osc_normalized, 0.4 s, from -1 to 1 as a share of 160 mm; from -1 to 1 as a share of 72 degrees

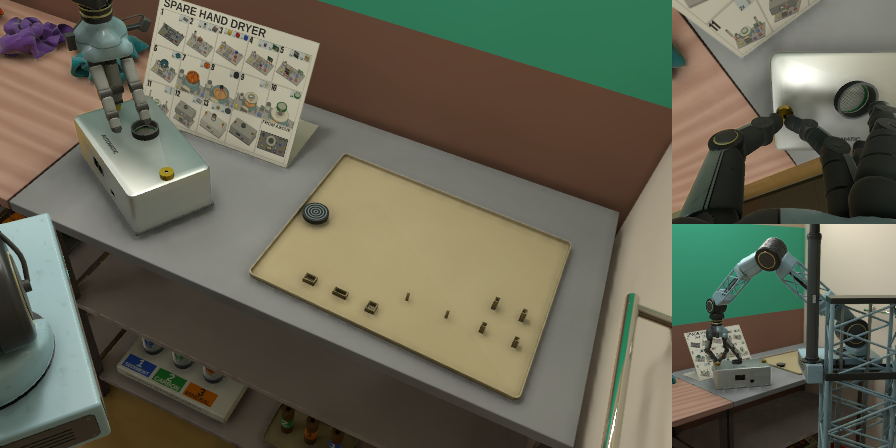R 348 632 997, 0 0 -100, 11 -99 0, 1, tips 0 -13 175, 30 113 166, 0 11 177, -30 113 166. Base. Camera 196 -561 1823, 37 59 -72, 89 -44 9

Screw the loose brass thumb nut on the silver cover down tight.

[0.002, -0.001, 0.007, 0.000, 0.000, 0.000, 0.95, 0.000, -0.010, 0.008, 0.000, 0.059, -0.046, 0.000, 0.011, 0.005, 0.000, 0.056, -0.046, 0.000, 0.000, 0.000]
